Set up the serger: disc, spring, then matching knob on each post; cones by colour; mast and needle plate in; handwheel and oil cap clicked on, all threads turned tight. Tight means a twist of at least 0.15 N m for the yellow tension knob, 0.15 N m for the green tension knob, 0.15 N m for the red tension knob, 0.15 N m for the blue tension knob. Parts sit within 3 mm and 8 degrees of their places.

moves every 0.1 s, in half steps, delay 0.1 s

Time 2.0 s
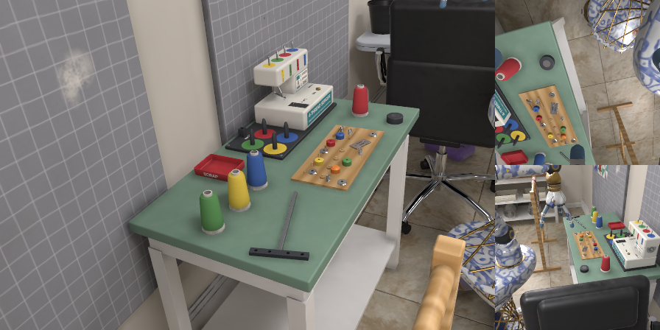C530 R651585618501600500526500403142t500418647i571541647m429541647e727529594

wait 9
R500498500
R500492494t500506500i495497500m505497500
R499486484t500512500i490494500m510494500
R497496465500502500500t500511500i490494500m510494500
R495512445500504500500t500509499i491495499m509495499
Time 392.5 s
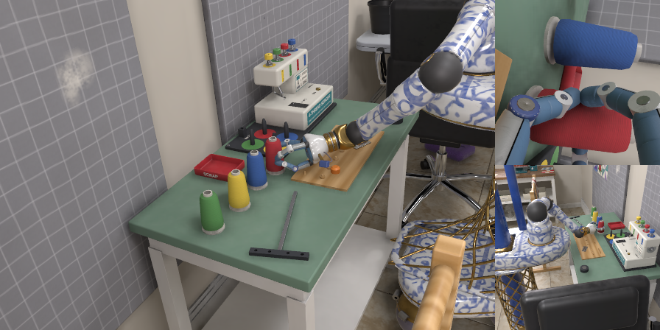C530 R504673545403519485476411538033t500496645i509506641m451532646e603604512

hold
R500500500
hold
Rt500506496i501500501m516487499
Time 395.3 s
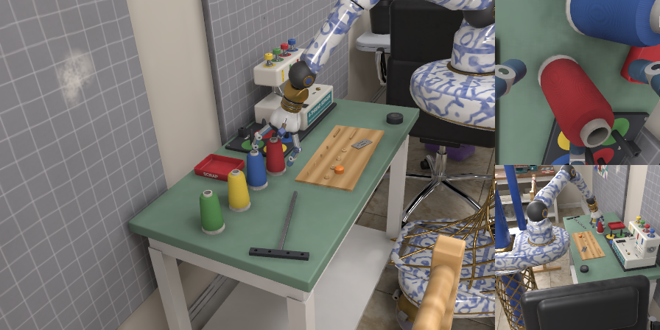C530 R502666550468594508432471567104t500440646i552530647m448530647e581550551

R494492508494498473500
R493494507492498474500
R494496505494498476500
R496498507494498479500
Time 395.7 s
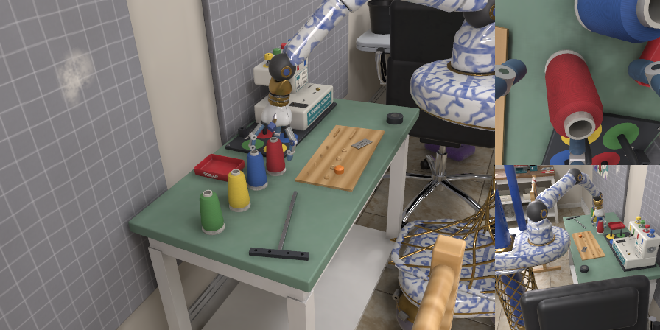C530 R501665551486599503427488567104t500440646i552530647m448530647e576556561

R497498503496496481500
R497498503498496483500
hold
R500502500499500496500
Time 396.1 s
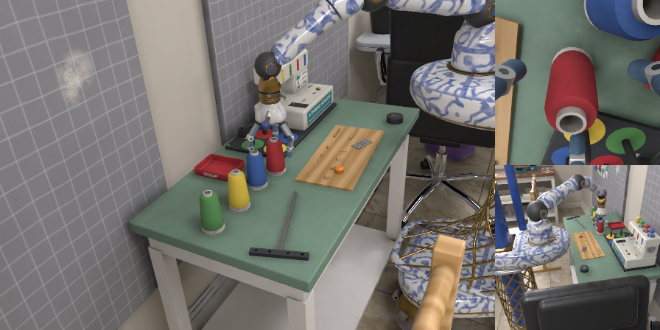C530 R501664552500600501424499565104t500440646i552530647m448530647e573564564

hold
R500500500
Rt500502500i498499500m502499500
R500500497t500507500i493496500m507496500
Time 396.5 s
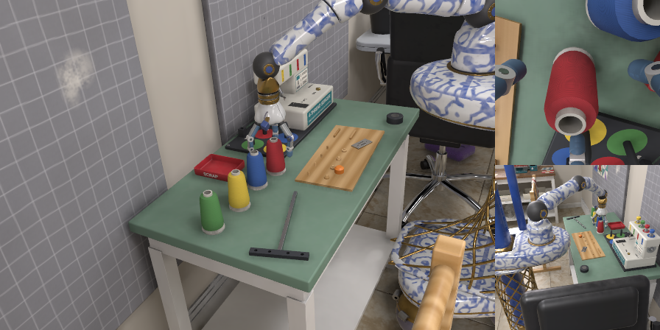C530 R501665552500600500424500565104t500440646i552530647m448530647e572566564

R502500493t500511500i490494500m510494500
Rt500510500i490494500m510494500
Rt500507500i490494500m510494500
Rt500504500i490494500m510494500
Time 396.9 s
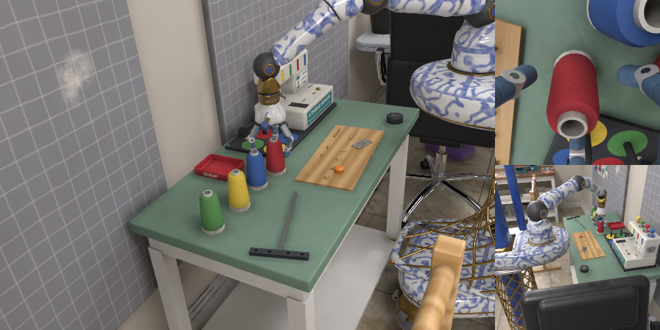C530 R501665551500600500424500565081t500451646i542524647m458524647e573566564

Rt500507500i490494500m511494500
Rt500511500i489494500m511494500
Rt500512500i490494500m510494500
Rt500512500i495497500m505497500
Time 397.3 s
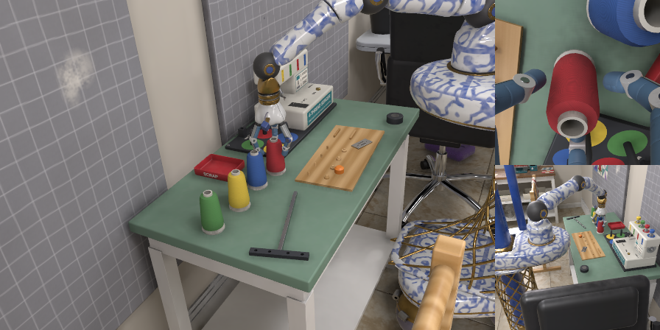C530 R501665551500600500424500565055t500461646i529517647m471517647e573566564

Rt500504500i499499499m501499499
Rt500505499i491495497m510495497
Rt500512496i481489492m520489492
Rt500520492i474485486m527484486
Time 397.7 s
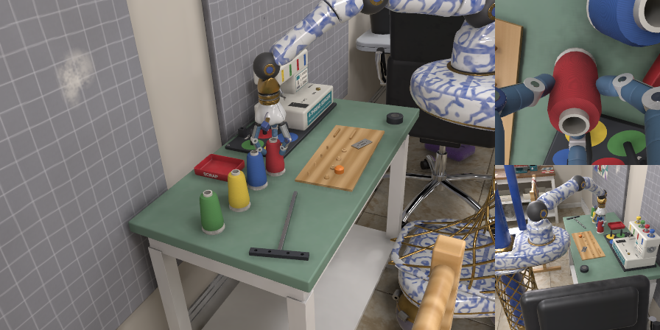C530 R501665551500600500424500565041t500468646i523513646m476514646e573566564

Rt500520492
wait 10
Rm524484486
R500498500
hold
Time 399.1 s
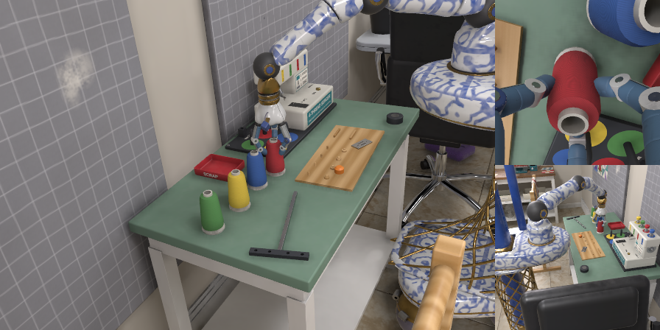C530 R501665551500600500424500565039t500469646i522512645m477513646e573566564

hold
R501496501
R501494501
R500492500
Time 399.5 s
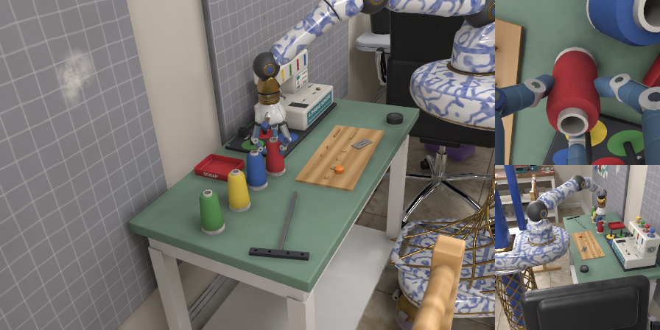C530 R501664551500600500424500565039t500469646i522512645m477513646e573566564

R500492500
R500492500
R500492500
R501492499
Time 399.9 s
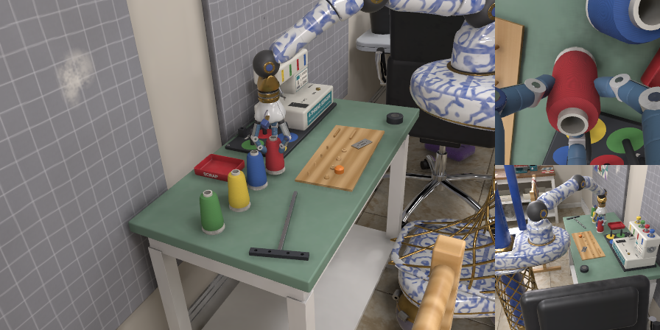C530 R501663551500600500424500565039t500469646i522512645m477513646e573565564

R501494499
R501496501
hold
hold
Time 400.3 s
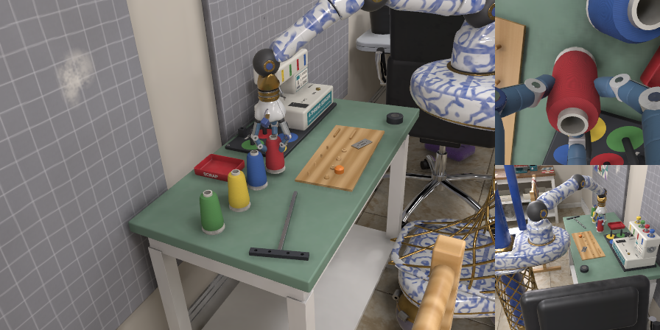C530 R501662551500600500424500565039t500469646i522512645m477513646e573564564

R500498500
Rt500520492i477487487m523484486
hold
R500496500
R500482500
R500466500
R501448504500496500500
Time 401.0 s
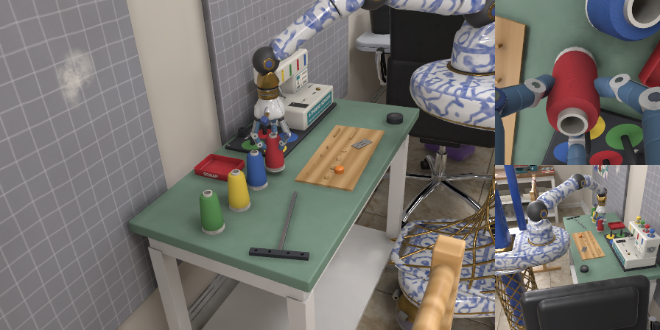C530 R501660551500600500424500565039t500469646i522512645m477512646e573563564

R500436511500492500500
R498436527500486500500
R494444544500482500500
R494454558500478500500
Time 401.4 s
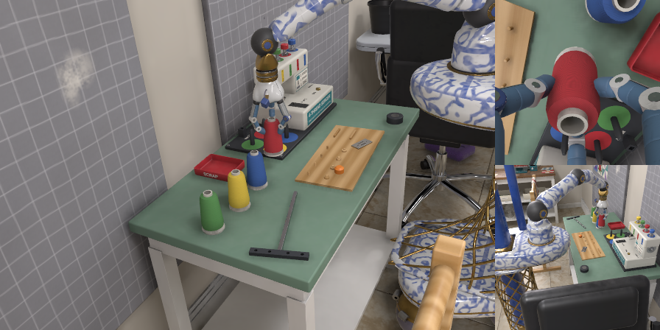C530 R501648555500600500420500560039t500469646i522512645m477512646e575556566

R492464565500474500500
R494472569500472500500
R493478572500472500500
R492484573500470500500
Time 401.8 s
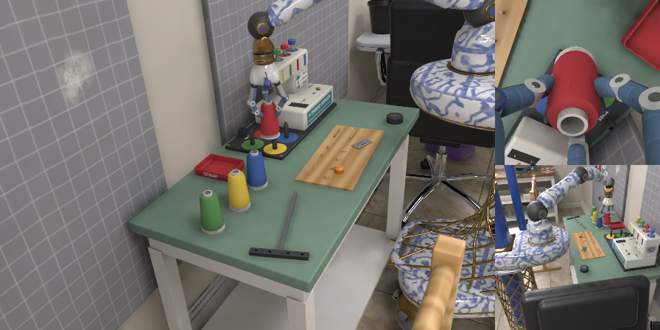C530 R499640570500600500409500541039t500469646i522512645m477512646e576551576

R492488573501470499500
R493494575501470499500
R493496575500470500500
R493498575500472500500i477486488m523483486
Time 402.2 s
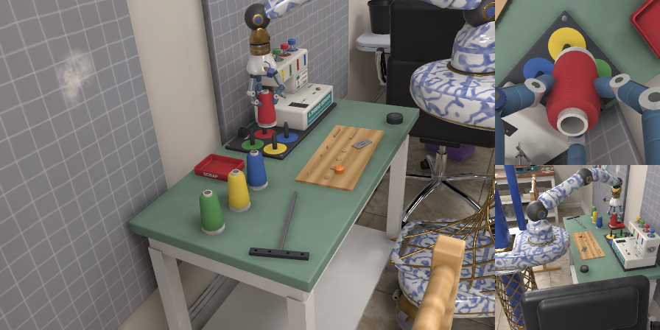C530 R498639584500600500403500523039t500469646i522512645m477512646e576553582

R492500573501474501500
R492506573501474501500
R492508573500476500500
R492512570500480500500
